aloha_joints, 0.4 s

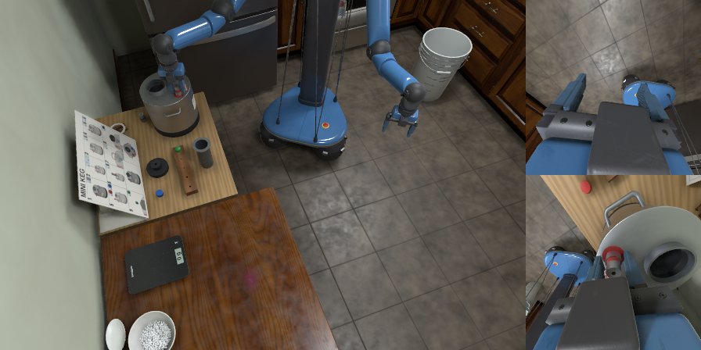R joints 21 61 42 0 -103 -40, 688 -453 233, 0 0 -100, 32 -95 0, 38. L joints 30 27 79 0 -106 -30, 526 472 93, 0 0 -100, 0 -100 0, 94. Torso joints 665. Base. Camera 1582 233 1250, -50 -18 -85, -30 95 -3
[0.522, 0.476, 1.377, 0.000, -1.853, -0.522, 1.00, 0.372, 1.063, 0.726, -0.001, -1.792, -0.695, 0.40, 0.665, 0.000, 0.000, 0.000]

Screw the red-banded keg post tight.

[0.522, 0.476, 1.377, 0.000, -1.854, -0.522, 1.00, 0.371, 1.061, 0.729, -0.003, -1.793, -1.596, 0.40, 0.665, 0.000, 0.000, 0.000]
